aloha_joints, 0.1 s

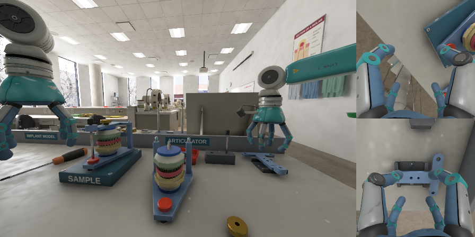R joints 86 64 -81 85 -81 82 -87, 532 -326 73, 0 1 -100, 57 -82 -1, 62, tips 0 -38 124, 38 0 123, 0 37 123, -37 0 123. L joints 110 71 -101 114 -70 74 60, 425 257 128, 0 -1 -100, 100 3 0, 96, tips 0 55 123, 54 0 123, 0 -54 123, -55 0 123. Torso joints 388. Base. Camera 170 -7 203, 99 -7 -11, -7 -100 0
[1.918, 1.244, -1.766, 1.983, -1.230, 1.283, 1.040, 0.76, 0.000, 0.055, 0.123, 0.054, 0.000, 0.123, 0.000, -0.054, 0.123, -0.055, 0.000, 0.123, 1.497, 1.119, -1.420, 1.480, -1.416, 1.434, -1.522, 0.49, 0.000, -0.038, 0.124, 0.038, 0.000, 0.123, 0.000, 0.037, 0.123, -0.037, 0.000, 0.123, 0.388, 0.000, 0.000, 0.000]

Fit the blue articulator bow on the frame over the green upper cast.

[1.918, 1.243, -1.766, 1.983, -1.229, 1.283, 1.039, 0.76, 0.000, 0.055, 0.123, 0.055, 0.000, 0.123, 0.000, -0.055, 0.123, -0.056, 0.000, 0.123, 1.485, 1.117, -1.423, 1.482, -1.423, 1.422, -1.517, 0.49, 0.000, -0.038, 0.124, 0.038, 0.000, 0.123, 0.000, 0.038, 0.123, -0.038, 0.000, 0.123, 0.388, 0.000, 0.000, 0.000]
